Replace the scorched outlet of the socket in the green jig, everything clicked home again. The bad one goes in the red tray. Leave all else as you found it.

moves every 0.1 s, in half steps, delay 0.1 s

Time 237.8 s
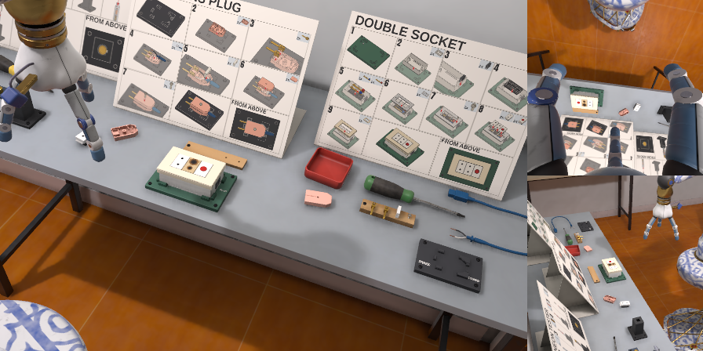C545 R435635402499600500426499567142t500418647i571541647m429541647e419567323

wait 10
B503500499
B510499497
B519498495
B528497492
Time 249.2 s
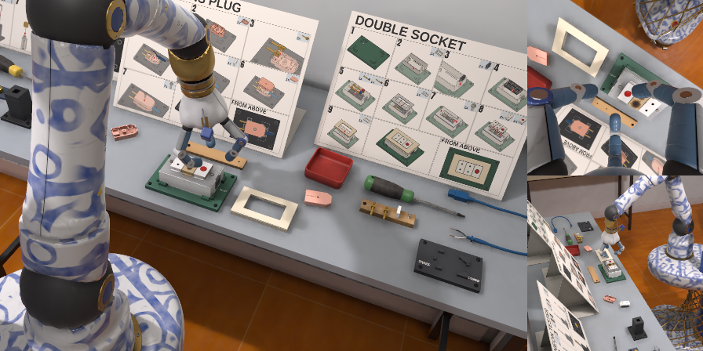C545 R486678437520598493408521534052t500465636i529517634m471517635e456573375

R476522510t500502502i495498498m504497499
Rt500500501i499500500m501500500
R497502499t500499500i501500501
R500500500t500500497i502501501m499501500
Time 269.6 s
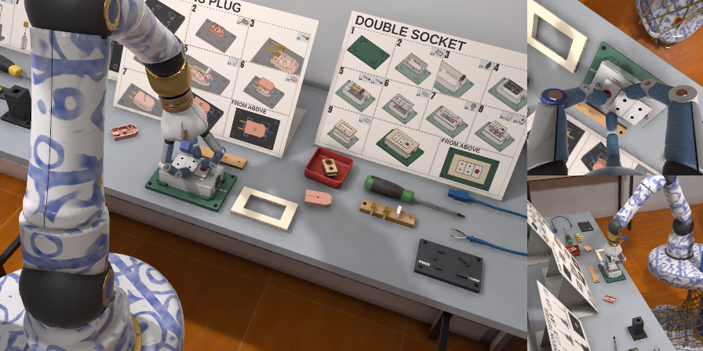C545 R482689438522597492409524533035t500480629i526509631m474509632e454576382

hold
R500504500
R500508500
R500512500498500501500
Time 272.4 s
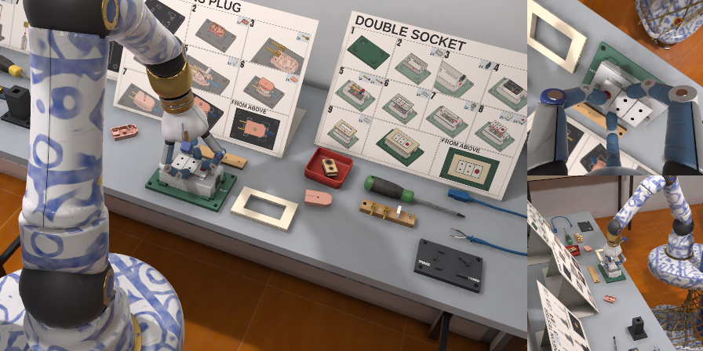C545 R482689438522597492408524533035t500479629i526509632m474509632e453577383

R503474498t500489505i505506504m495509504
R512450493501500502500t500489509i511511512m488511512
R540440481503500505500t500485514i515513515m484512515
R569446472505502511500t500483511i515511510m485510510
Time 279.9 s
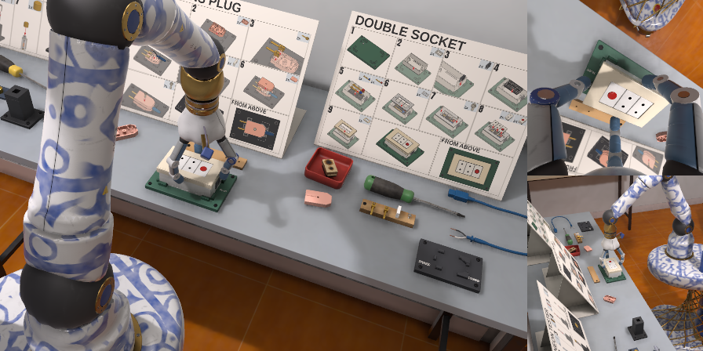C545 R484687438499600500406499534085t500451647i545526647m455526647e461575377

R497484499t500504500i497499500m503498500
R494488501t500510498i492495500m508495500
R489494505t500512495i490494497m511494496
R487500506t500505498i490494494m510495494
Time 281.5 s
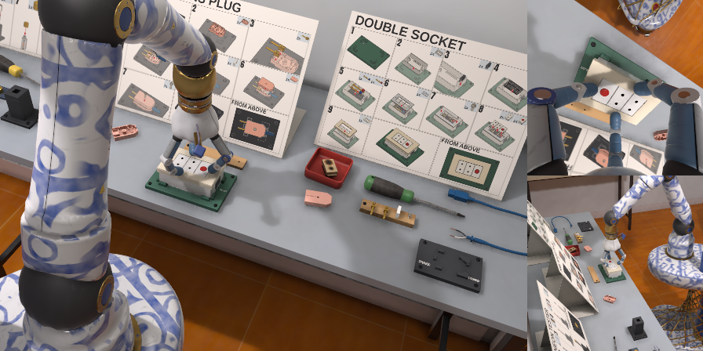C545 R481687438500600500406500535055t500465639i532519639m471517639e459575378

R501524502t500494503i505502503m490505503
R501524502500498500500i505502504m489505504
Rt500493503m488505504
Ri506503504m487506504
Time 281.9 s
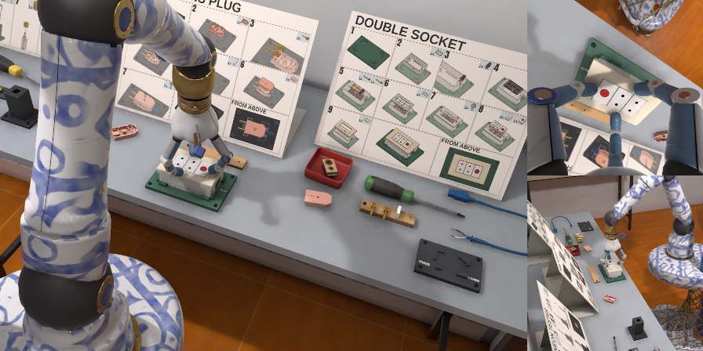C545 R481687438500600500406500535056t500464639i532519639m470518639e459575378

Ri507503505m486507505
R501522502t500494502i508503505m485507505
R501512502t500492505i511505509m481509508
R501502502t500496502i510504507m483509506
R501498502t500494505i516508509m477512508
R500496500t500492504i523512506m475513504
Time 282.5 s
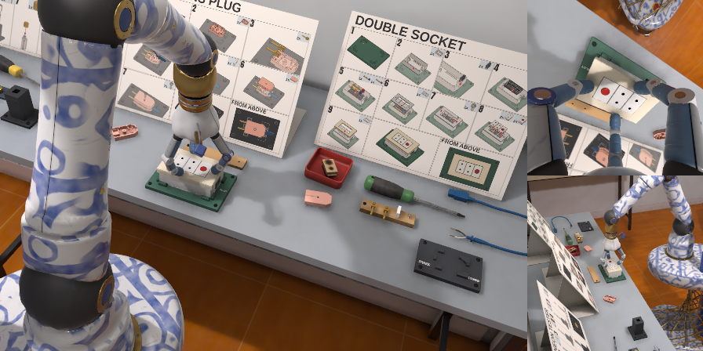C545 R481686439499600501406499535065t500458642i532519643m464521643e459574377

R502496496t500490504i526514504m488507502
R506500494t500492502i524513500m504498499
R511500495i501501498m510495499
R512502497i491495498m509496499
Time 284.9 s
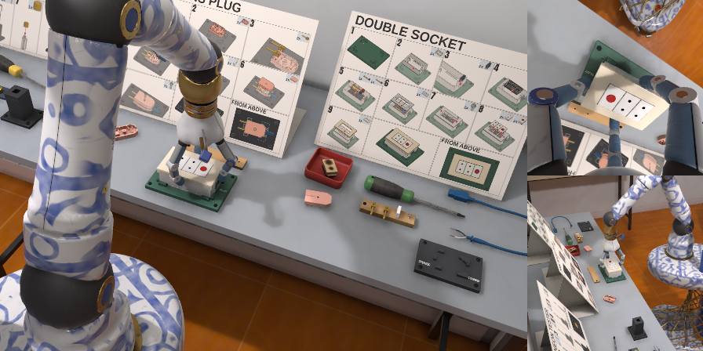C545 R484689438500600500406500535079t500454646i542523646m457523647e460575379

R500478500t500500501i501501500
R499454498t500499500i501501500m500501500
R494430494t500491500i506504500m494504500
R488416488t500487500i510507500m489507500
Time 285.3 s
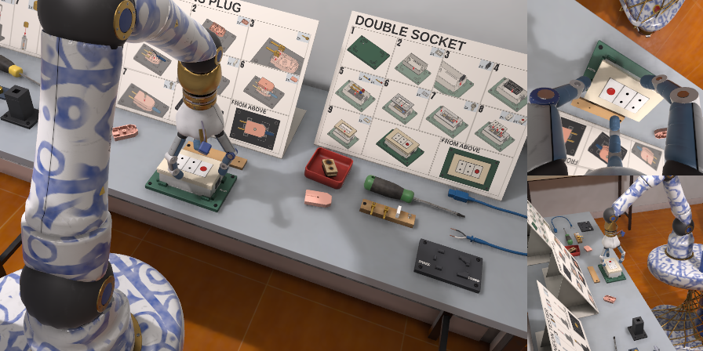C545 R483682437500600500406500535082t500452647i543524646m457524646e459574376

R474414476t500485500i512508500m487508500
R464424468t500491500i508505500m493505500
R465440465i503502500
R471456471
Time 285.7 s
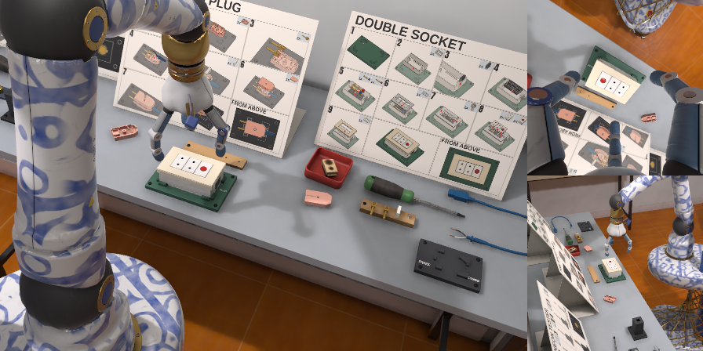C545 R478665432500600501406500534111t500437647i555531647m445532646e455569363

R482476483
hold
R500500500
hold
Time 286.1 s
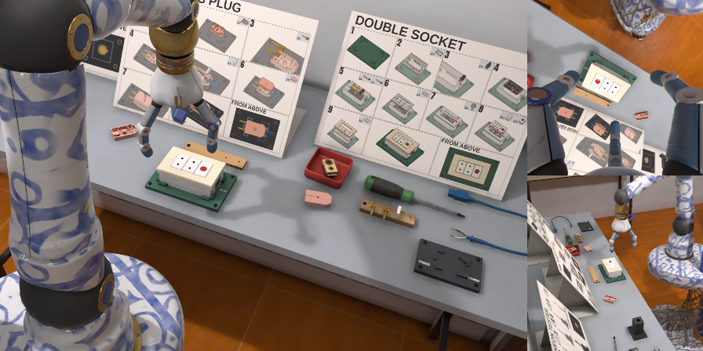C545 R475661429500600500406500534111t500436647i555531647m445532647e453568356

hold
hold
hold
hold
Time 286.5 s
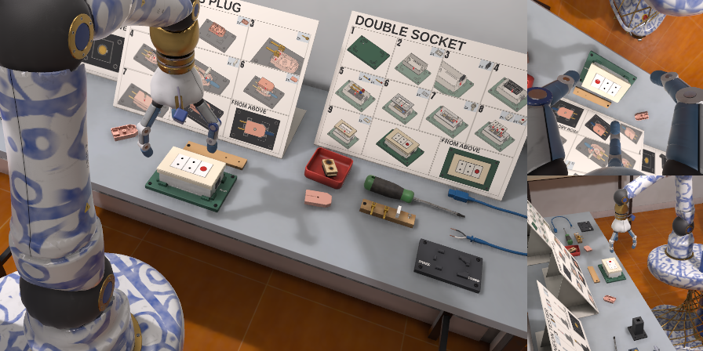C545 R475661429500600500406500534111t500436647i555531647m445532647e453568357

hold
hold
hold
hold
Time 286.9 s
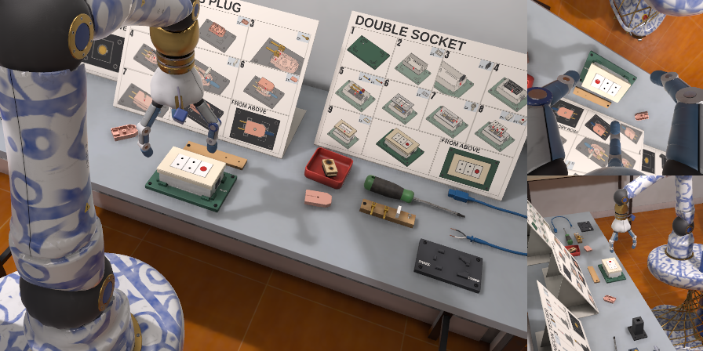C545 R475661429500600500406500534111t500436647i555531647m445532647e453568357

done
